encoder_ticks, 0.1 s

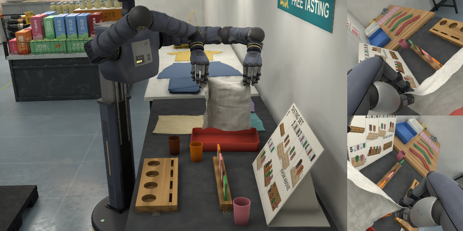R joints 120 6 -111 102 83 -99 130, 505 -32 310, 9 -12 -99, 74 -66 14, 0, tips 14 40 125, 22 48 125, 4 49 127, -12 47 121, -28 49 109. L joints 89 30 -80 69 110 -60 -29, 650 71 301, -1 -16 -99, -44 89 -14, 0, tips 14 -37 125, 20 -49 125, 4 -46 125, -13 -47 121, -27 -49 109. Torso joints 734. Base. Camera 1505 -1403 785, -61 71 -35, 77 64 -4
3410,2118,785,3213,2994,918,3531,0,14,40,125,22,48,125,4,49,127,-12,47,121,-28,49,109,3061,2393,1138,2830,3304,1365,1714,0,14,-37,125,20,-49,125,4,-46,125,-13,-47,121,-27,-49,109,734,0,0,2048

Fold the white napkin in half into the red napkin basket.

3406,2122,787,3219,2992,924,3532,0,17,61,117,20,39,121,5,42,123,-12,47,121,-28,49,109,3063,2392,1142,2839,3291,1362,1665,0,17,-59,117,20,-39,121,5,-42,122,-13,-46,121,-27,-49,109,734,0,0,2048
